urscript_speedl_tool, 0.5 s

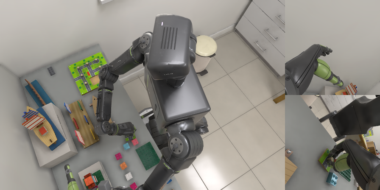R -72 1109 212, 17 94 -28, 87 -1 49, 8, tips 15 34 124, 24 57 125, 6 57 126, -10 41 60, -21 40 55. L -270 625 -26, -76 28 59, 65 26 72, 96, tips 15 12 123, 21 -106 124, 4 -106 125, -13 -107 122, -28 -104 102. Base. Camera 1136, 0 93 38, 100 0 0

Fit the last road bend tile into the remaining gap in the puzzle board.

speedl(in_tool([0.005, -0.001, -0.068, 0.12, -0.01, 0.32]), a=5) # right
rq_move(255) # right
set_thumb([0.000, 0.000, 0.000]) # right
set_index([0.000, 0.000, 0.000]) # right
set_middle([0.000, 0.000, 0.000]) # right
set_ring([0.000, 0.000, 0.000]) # right
set_little([-0.001, 0.001, -0.003]) # right
speedl(in_tool([0.000, 0.000, 0.000, 0.00, 0.00, 0.00]), a=5) # left
rq_move(0) # left
set_thumb([0.000, 0.000, 0.000]) # left
set_index([0.000, 0.000, 0.000]) # left
set_middle([0.000, 0.000, 0.000]) # left
set_ring([0.000, 0.000, 0.000]) # left
set_little([0.000, 0.000, 0.000]) # left
set_base([0.000, 0.000, 0.000])
